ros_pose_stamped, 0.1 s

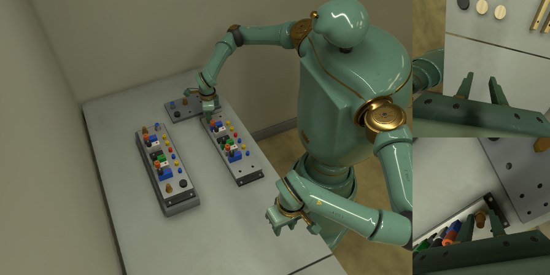R 468 -263 847, 0 0 -100, -23 -97 0, 33. L 424 367 982, 0 0 -100, 99 11 0, 36. Camera 722 759 1920, -15 -64 -75, -96 28 -5
right_pose: {position: {x: 0.4682, y: -0.2627, z: 0.8474}, orientation: {x: -0.993, y: 0.116, z: 0.000, w: 0.001}}
right_gripper: {position: 0.0330}
left_pose: {position: {x: 0.4244, y: 0.3670, z: 0.9824}, orientation: {x: -0.666, y: -0.746, z: 0.000, w: 0.000}}
left_gripper: {position: 0.0358}

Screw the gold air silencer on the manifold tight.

right_pose: {position: {x: 0.4678, y: -0.2634, z: 0.8469}, orientation: {x: -0.995, y: -0.102, z: 0.000, w: 0.000}}
right_gripper: {position: 0.0327}
left_pose: {position: {x: 0.4244, y: 0.3668, z: 0.9824}, orientation: {x: -0.666, y: -0.746, z: -0.001, w: 0.000}}
